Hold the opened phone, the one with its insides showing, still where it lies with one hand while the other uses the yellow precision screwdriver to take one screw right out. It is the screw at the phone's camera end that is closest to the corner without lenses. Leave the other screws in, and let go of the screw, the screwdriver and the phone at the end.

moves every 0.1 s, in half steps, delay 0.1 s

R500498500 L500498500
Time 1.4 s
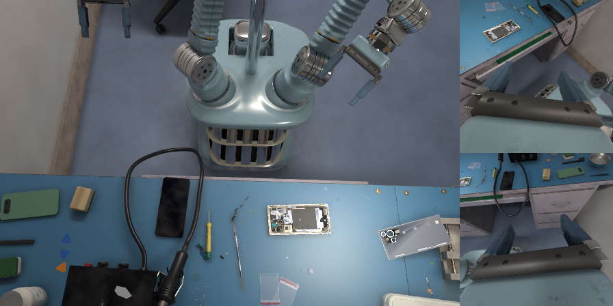C570 R423689397500557418400493496094e494685468 L570694362439558446434501575094e609692467

R500492500 L500492500
R500480500e500482500 L500480500e500482500
R498470500e500470500 L498470498e500470500
R498470500e500468502 L498470498e500468502
R500484500e500482500 L500484500e500482502
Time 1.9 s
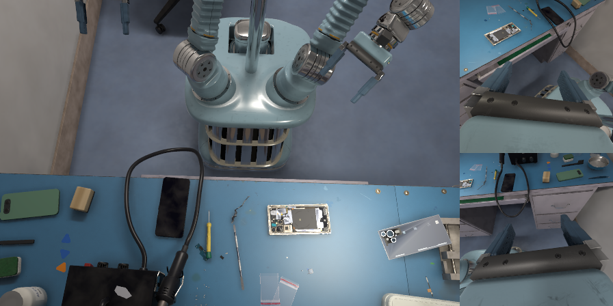C570 R423684397500557418400493496094e494682468 L569690362439558446434501575094e609688467

hold
L500498500
hold
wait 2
L489502489497506492500
L473506477494516485492
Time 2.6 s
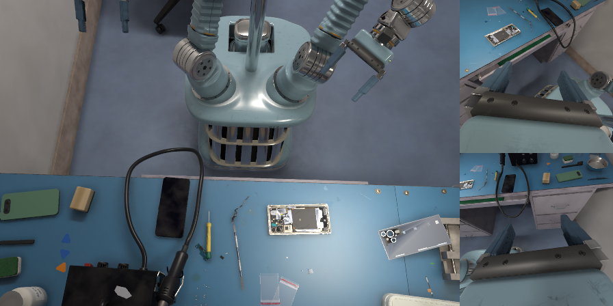C570 R423683397500557418400493496094e494679468 L569689362439558446434502575094e609686467

L450514458489530473500
L436522444483538464495
L427526437481544458500
L425526435480546456494
L425526433480546456500
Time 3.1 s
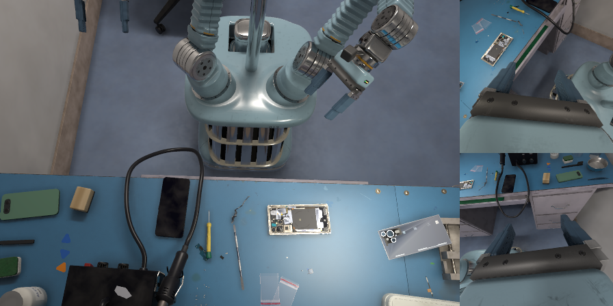C570 R423683397500557418400493496094e494679468 L554695348444570457468530590075e610676446

L425526433481546458495
L425524433481546458500
L425524433480546456494
L427524433478546456500
L429524432479546458494
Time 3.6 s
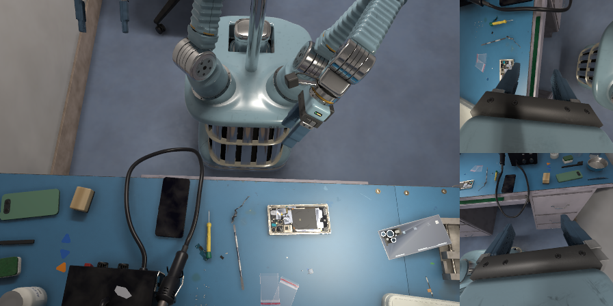C570 R423683397500557418400493496094e494679468 L536701333456582464515546587064e604670423

L429524430478548456500
L429524430480546456495
L429522430480546456500
L429522430480546456494
L429522430479546458500
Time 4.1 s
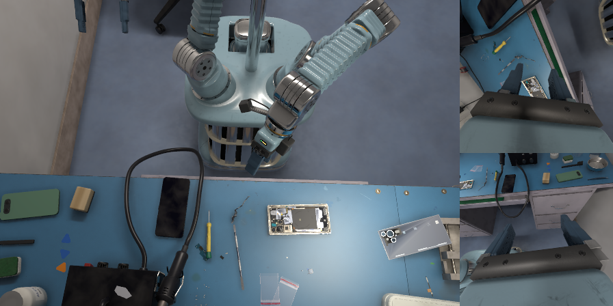C570 R423683397500557418400493496094e494679468 L518708315475590464565543562047e588670396

L429522430479546458494
L431520430478546456500
L430520428478546456495
L430518428479544458500
L433516432481542460500
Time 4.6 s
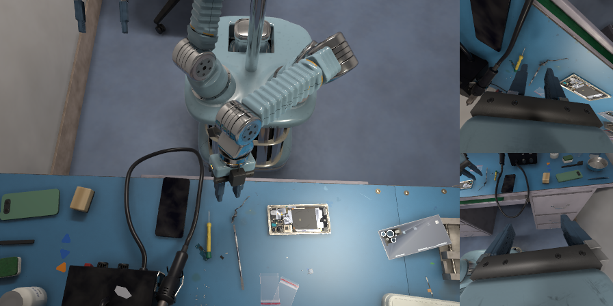C570 R423684397500557418400493496094e494679468 L498715295494589454597516519036e560682373

L447512446484534468500
L467506464487524477500
R502496502 L486498482493512489500
L497496494498504496497
hold
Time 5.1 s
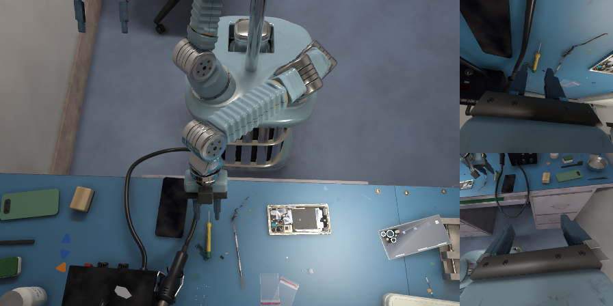C570 R423684397500557418400493496094e494679468 L490717286500585448600499500034e546690369

hold
hold
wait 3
L504492503
hold
hold
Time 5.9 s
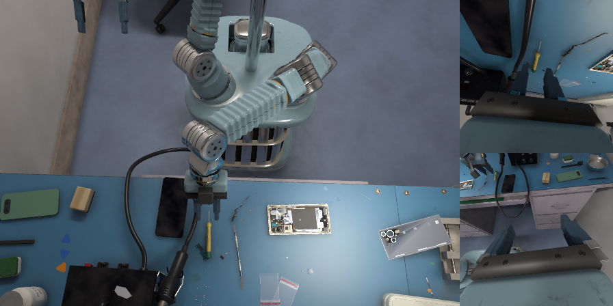C570 R423684397500557418400493496094e494679468 L490717287500585447600499500033e546690369

hold
L502502498498500500497
L501508494498500502488
L501518490
L500526486500498502497
L502530484
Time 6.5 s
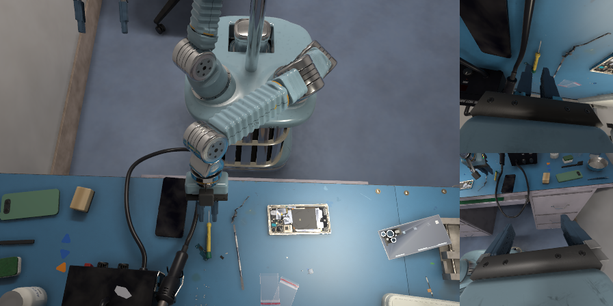C570 R423684397500557418400493496094e494679468 L490719285500585447600500500021e547690368

L502528484
L502524484
L502522486
L502520486
L503516490
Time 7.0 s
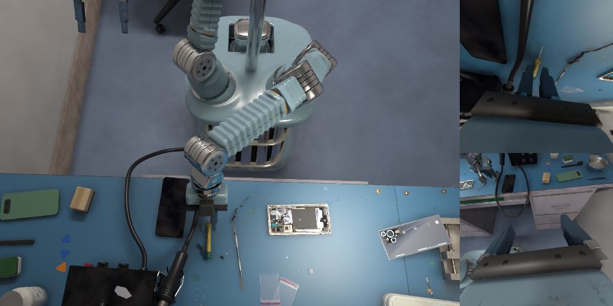C570 R423684397500557418400493496094e494679468 L490726281500585447600500501018e547693365

L501512492
L501506496
hold
L502498500
L502496502498500500482
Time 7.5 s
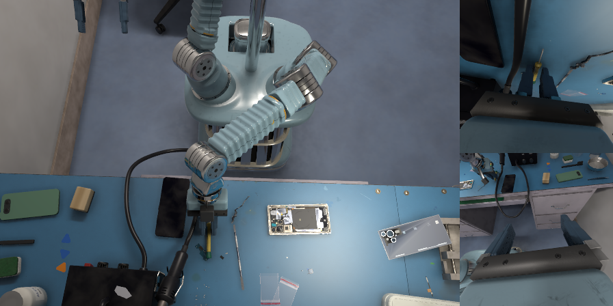C570 R423684397500557418400493496094e494679468 L490730279500585447600500501018e547694364

hold
L502496502
hold
hold
L500496502
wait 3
R507496495499494504500 L502492502
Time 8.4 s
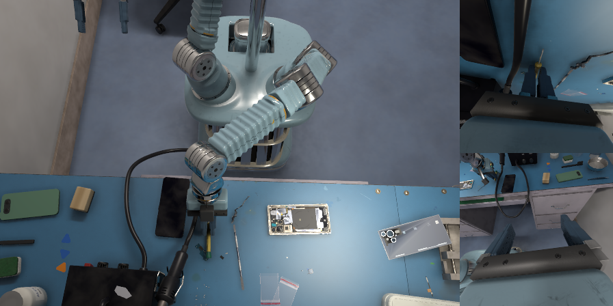C570 R423684397500557418400493496094e494679468 L490730279500584446600500501010e547694364

R515496488495486509500 L502486504
R525496475492474515500 L501474506
R534498465489464522500 L501464506
R539498457485458528500 L501454508
R543498456485454528500 L503446510
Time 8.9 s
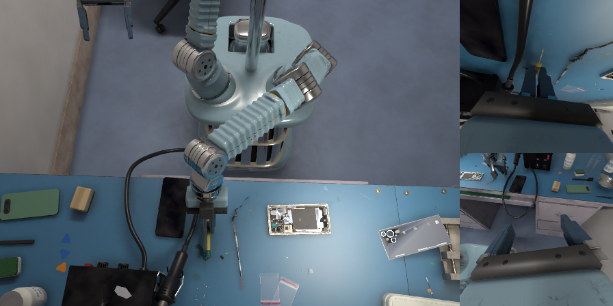C570 R429684389512552415406478473094e488682474 L490723280500585447600501501010e545694365

R543496456485454528500 L502438514
R543498456485454528500 L502434516
R543498456483454528500 L505432522502502502500
R545498456483452528500 L512436529507506505500
R547500456484450530500 L521446542511514511500
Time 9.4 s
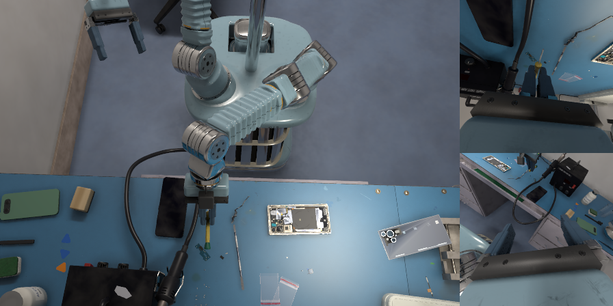C570 R439684378534546418433452444094e474683478 L491708284497586448600502499010e539696367

R548500452484448532500 L533454554516522518500
R552500451484448530500 L545462567523528523500
R552502449483448528500 L548472575528532527500
R552504447483448524500 L550476576528534529500
R552504447485450522500 L550478576528534529500
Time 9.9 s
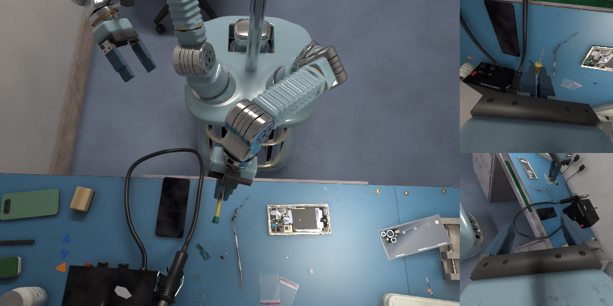C570 R451685366555548431473432432094e459681473 L499700298474590465596520480010e560684371

R552504447486452518500 L550476576530532528500
R550502449488456514500 L550476578530532528500
R550504449489458509500 L548476573528532527500
R550504449491460507489 L545478565523530523500
R550506447494462503500 L535484550518522518500
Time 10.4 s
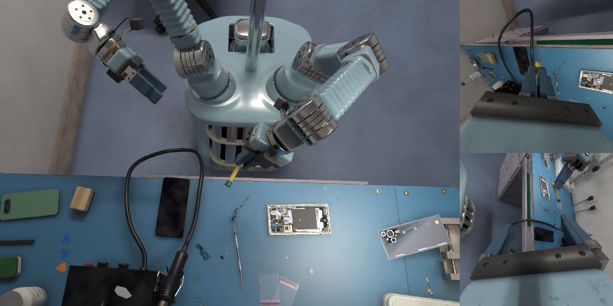C570 R463687352572550452510423437094e446676457 L511695316447585497580548463010e583679376

R548506450496466499484 L522488533512514513500
R548506450498468496500 L510494517
R550504447497470492488
R551504443500472488500 L502498502502500500500
R555504441504472483489
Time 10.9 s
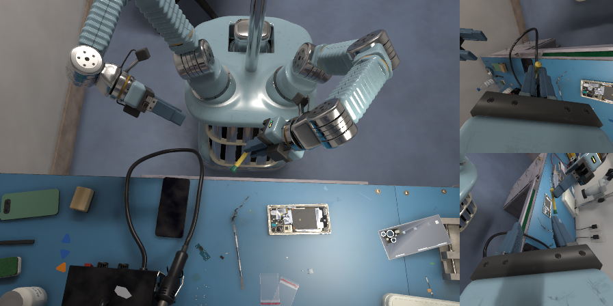C570 R475689338585546474526421444059e442672434 L515693322441581507572556460010e590679378

R558506436506470481500
R564508431505466479489
R564508431507466479500
R558506436508470481497
R542502452504478485500
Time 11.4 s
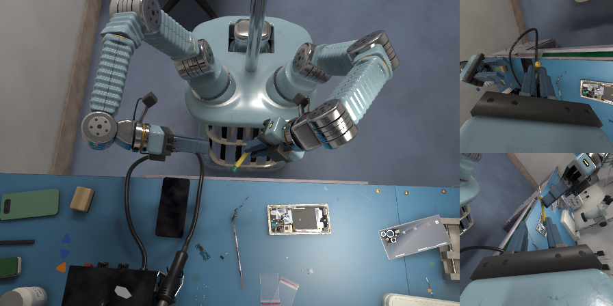C570 R490691321595532502528420447034e446673403 L515693322441581508573556461010e590679378

R528500470503486490500
R514498486501494494500
hold
hold
hold
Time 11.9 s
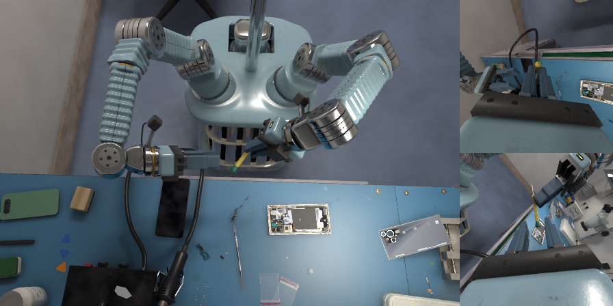C570 R495692315596526511528419448034e449677389 L515693322441581508573556461010e590679378

hold
R500496502
R501494504 L498500502
hold
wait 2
R510498503500498500497
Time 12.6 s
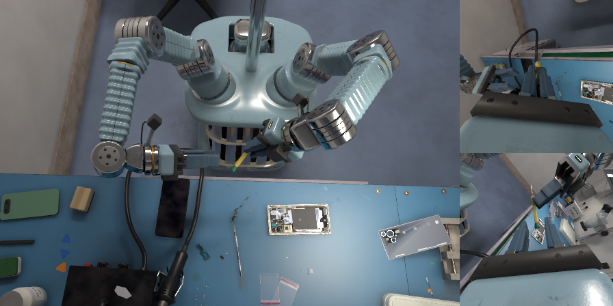C570 R495691316596526511528419448034e449677389 L515694322441581508573556461010e590679378

R521502503498498498494
R535506506498498498500
R541508509498498498500
R547510508
R545510508498498500500
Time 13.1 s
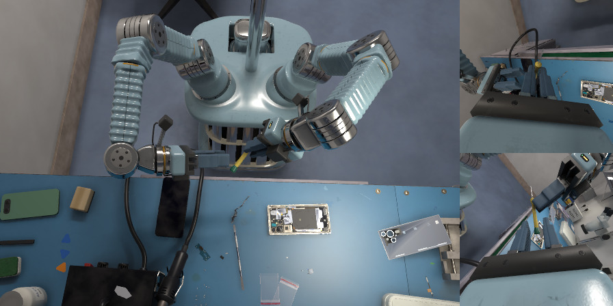C570 R504694317596525512528418450028e450676390 L515694322442581508573556461010e590679378

R541508507
R537506505498500500497
R527504505
R517502504
R508500503
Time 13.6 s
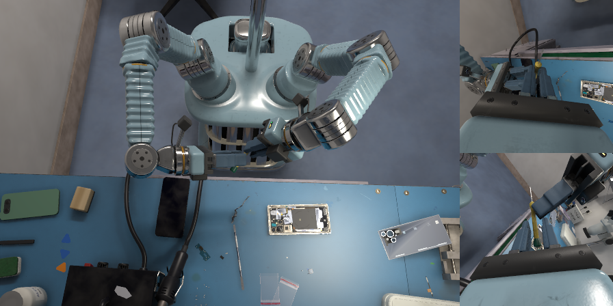C570 R512696317596525512528418451025e452675390 L515694322441581508572557461010e590679378

R504498503
hold
R500496502500500500475
hold
hold
hold
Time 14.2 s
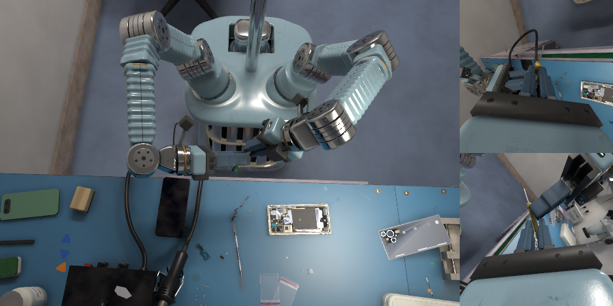C570 R512696317596525512528418451011e452675390 L515694322442581509572556461010e590679378

R502496504
hold
hold
L500498500500500500518
hold
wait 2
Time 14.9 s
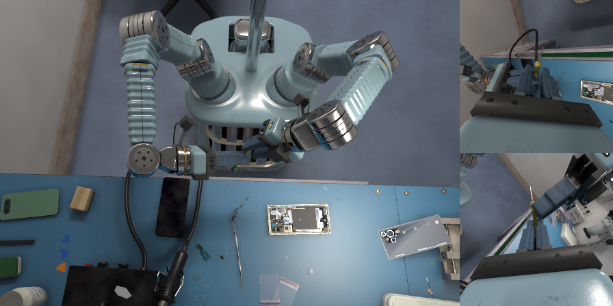C570 R512696318596525512528418451008e452675390 L515694322442581509572557461028e590679377

L504492501
L510482501
L522470499500498500500
L534458496502496500503
R502496500498500502500 L543464490508488501509
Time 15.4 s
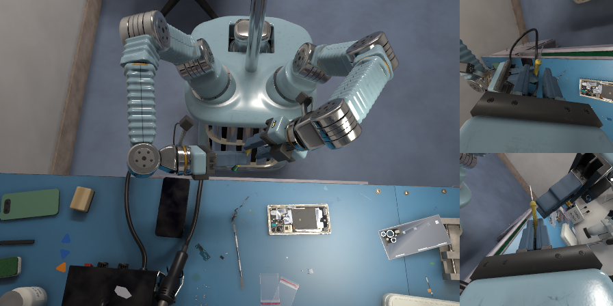C570 R512696318596525512528418451008e452675390 L517691321442581508573557461028e589679377

R506498497495502509500 L544484482520476501500
R511500493488506518500 L547506472531464502508
R516502486479510529500 L548524466538454501500
R522502481473510540500 L548534464543450503507
R524502479471512544500 L548538464545448502500
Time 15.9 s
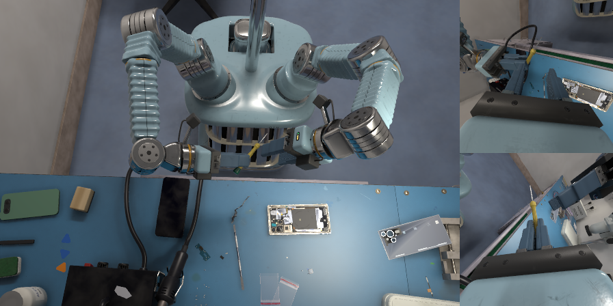C570 R514697316593537507536418456008e453674392 L528689316439578510578562491045e591681375

R521502477469514544500 L548540462545446502508e531518488
R519500475469514544500 L548538462545446502500
R519498475469514544500 L548538462543448503508
R519498475469512544500 L548538462543448503500
R517498476469512544500 L546538462543448503507
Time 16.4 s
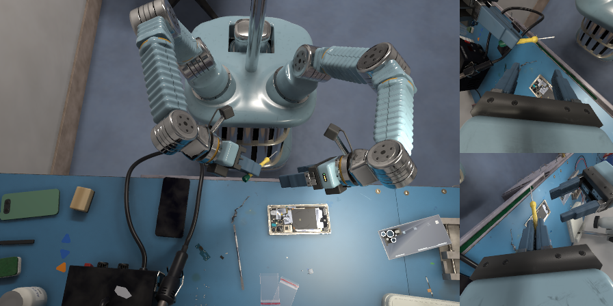C570 R520698309569570481565429472008e460671396 L541700304432572509564554555068e599685372

R517498476470514546500 L546538462545446502500
R517496476468514546500 L547538460545446502508
R517494476467512544500 L547538460545448502500
R517494474468514546500 L545538460543448503508
R517492474466516551500 L546538462543448503500
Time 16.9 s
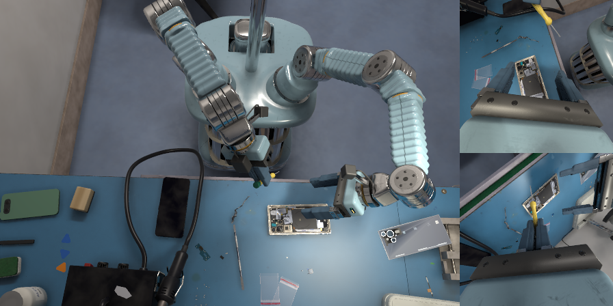C570 R524697303538582457584450480008e468670398 L552710295427568504532528590083e602688370

R519492473464516553500 L540532467536454501503
R519492471465518555500 L531524474528466500500
R517494474468518550500 L516512486516480500500
R516498480471518544500e581510506
R510502487478518533500
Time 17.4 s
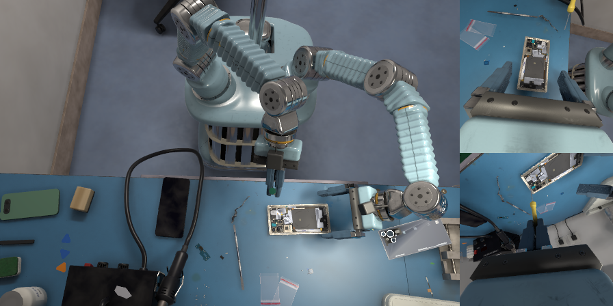C570 R529696295495573432596484477008e485670398 L561717287426567499499501600094e605692367

R505508491483518524500
R499516494490520515500
R500526498495522509500
R498528502498520502500
R498524502500516500500
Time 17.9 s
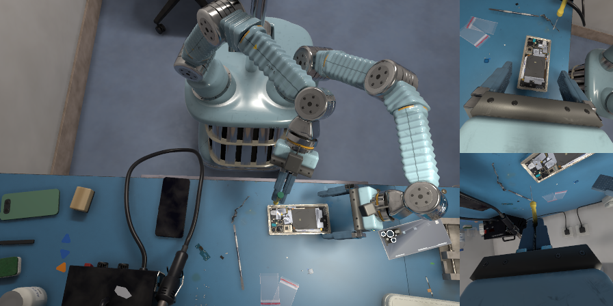C570 R531699293470560426592500462008e499673399 L561718287426567498498500600094e605691367

R496514502500510500500
R498506502
R498500502500502500500
hold
hold
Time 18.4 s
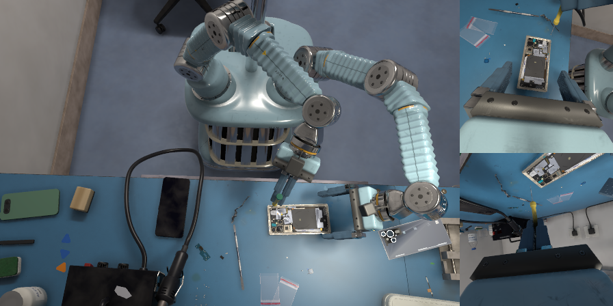C570 R531703293463560429589500454008e503675398 L561718287426567498498500600094e605691367

hold
hold
R496496502
L496496502
hold
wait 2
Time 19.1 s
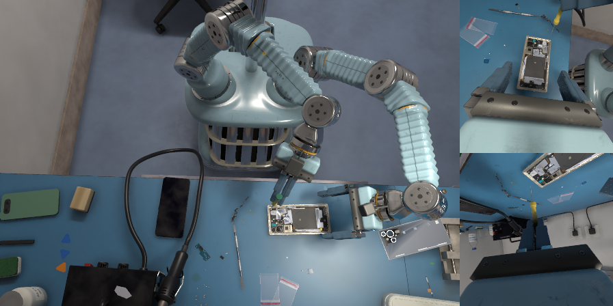C570 R530703293463560429589500454008e503675397 L561717287426567498498500600094e605691367

L496500502
L494508501
R498500502 L492520501
R498504502 L490530501
R498508502502500500500 L490532501500498500500
R498512500 L490530501
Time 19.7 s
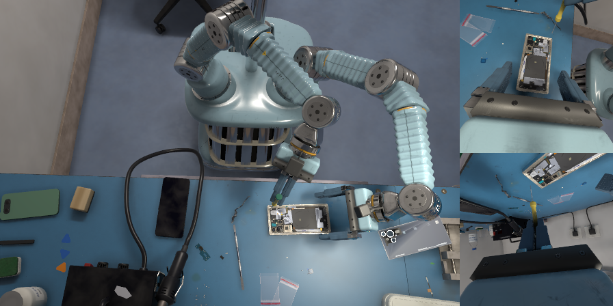C570 R531704293463560429589500454008e503675398 L560722287426567498498500600094e605691368

R498514500 L492524501
R500514500 L492518501
R500510502 L494512503
R498506502 L496506502
R498502502
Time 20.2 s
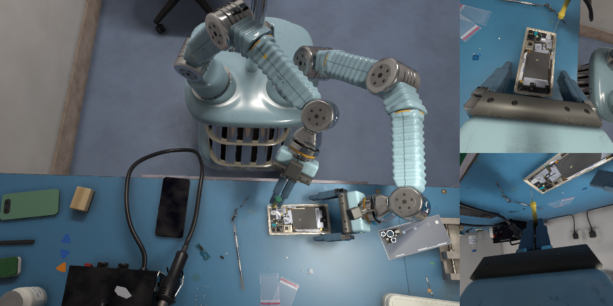C570 R531708292463561430589500454008e503675397 L558728287426567498497500600094e606691368

R498498502
hold
L498498502500500500476
hold
hold
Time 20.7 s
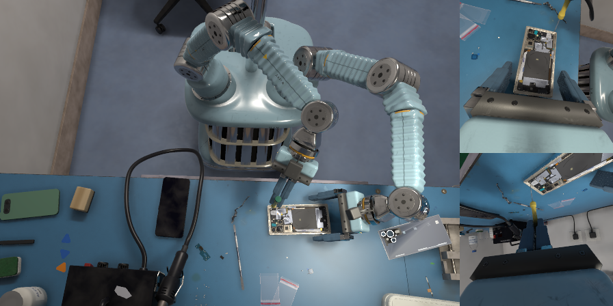C570 R531708293463561430589500454008e503675397 L558729287426567498497500600086e606691368

hold
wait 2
R498498500500500502500
R498500500 L498496502500500500490
hold
R498500502
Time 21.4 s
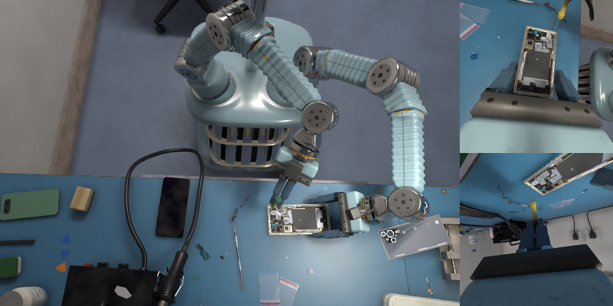C570 R531709292463561430589501454008e503675397 L558729287426567498497500600077e606691368

hold
R498500502
hold
hold
hold
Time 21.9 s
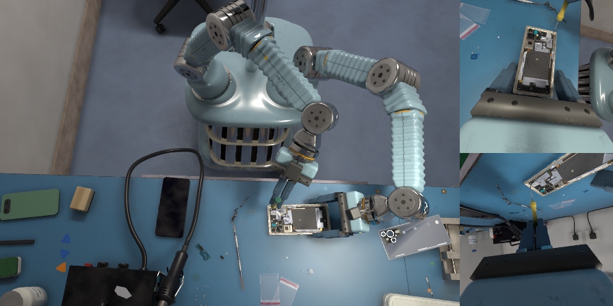C570 R531709292463561430589501454008e503675397 L558729287426567498497500600077e606691368

R498498502
R498500502
hold
R498500502
R498500502
R498500502
hold
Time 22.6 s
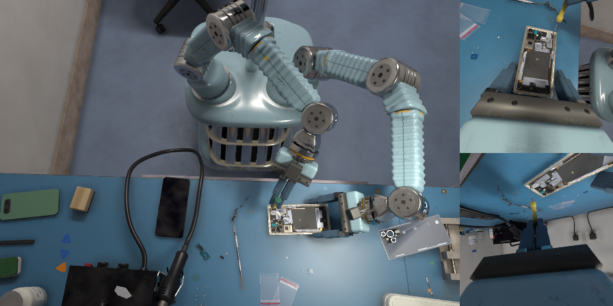C570 R531710292463561430589501454008e503675397 L558729287426567498497500600077e606691369

hold
hold
R498498502
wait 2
R498504502
R498508502502498500500
R498508502502494500500
R498508500502488500500 L498496500
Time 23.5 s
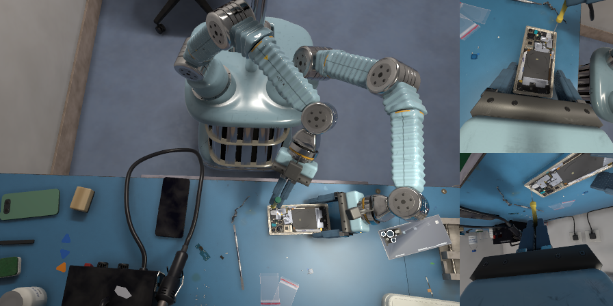C570 R531710293463560429589501454008e503675398 L558729287426567498497500600077e606691369

R498508500502478500500
R498508500504472499500
R498508500504470499500
R498508500504470499500
R498508500504470499500
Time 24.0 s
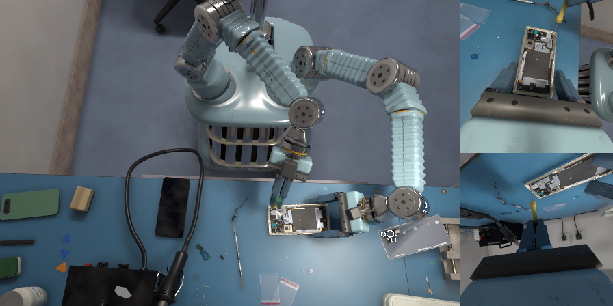C570 R531710292478560423597501474008e493671401 L558729287426567498497500600077e606691368

R498508500502470500500
R498508500502470502500
R498508500502470502500
R498508500504474501500
R498508500502482502500
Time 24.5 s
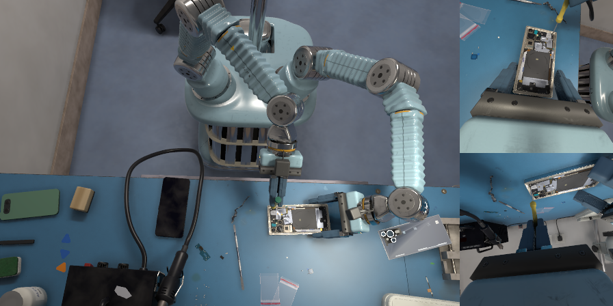C570 R531710292497560420600501497008e484669403 L558729287426567498497500600077e606691368

R498508500502490502500
hold
R498508500
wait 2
R498508500502494500500
R496508501502488500500
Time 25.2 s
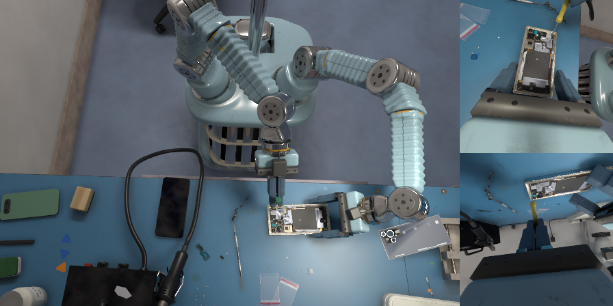C570 R531710292504560420600501506008e480668403 L558729287426567498497500600077e606691368

R496508501504480499500
R498508500504474501500
R498508502502470502500
R498508502502470502500
R498510502502470502500
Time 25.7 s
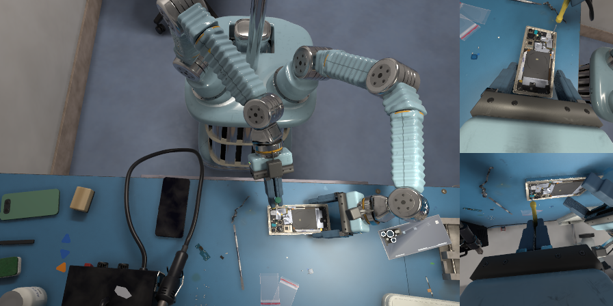C570 R531710292521560423597501526008e471668402 L558729287426567498497500600077e606691368

R500510500502468502500
R500510502502468502500
R500508500502470502500
R500508500502476502500
R500508500502482502500
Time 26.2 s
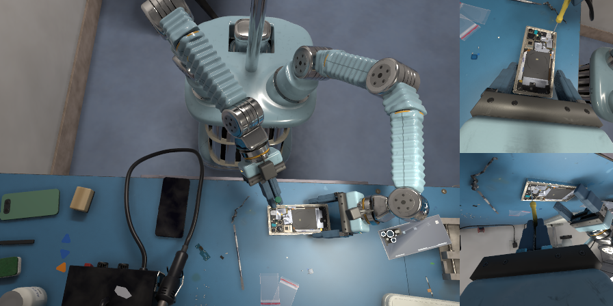C570 R532710292540560431587500550008e464670400 L558729287426567498497500600077e606691368

hold
R500508502500496502500
hold
hold
hold
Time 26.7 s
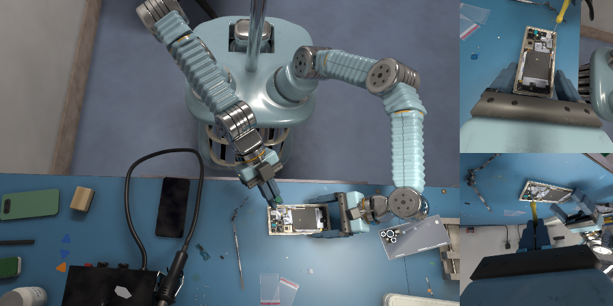C570 R532710293544560433583501555008e462670399 L558729287426567498497500600077e606691368

R500510500504494501500
R500510500504488501500
R498510500504480501500
R500510502502472502500
R500510502502470502500
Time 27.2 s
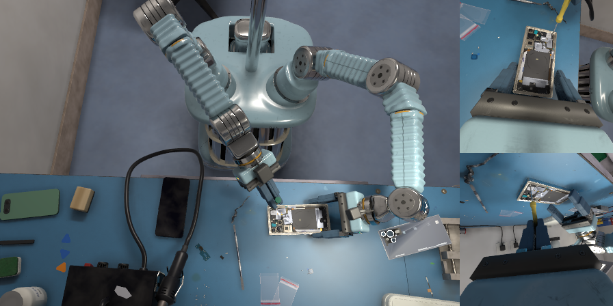C570 R532710292552560440576500565008e459671396 L558729287426567498497500600077e606691368

R500510502502468504500
R500510502502468504500
R500510502502468502500
R500508502502468502500
R500508502502470502500
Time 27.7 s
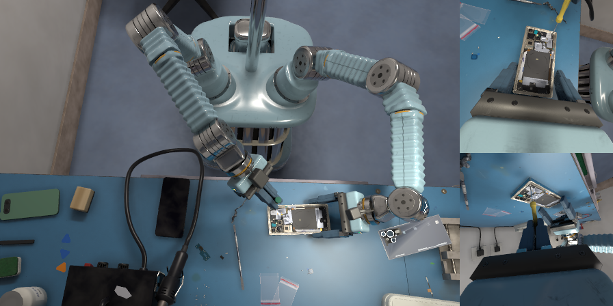C570 R532710293566561456556500583008e455675390 L558729287426567498497500600077e606691368

R500508502500476502500
R500508502500482502500
R500508502500488502500
hold
hold
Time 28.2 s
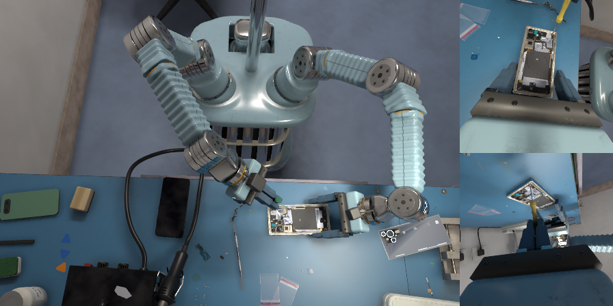C570 R532710293572560465544501590008e454677385 L558729287426567498497500600077e606691368

hold
R500508502502494502500
R500508502502488502500
R500508502502480502500
R500508502502472502500
R500508502502470500500
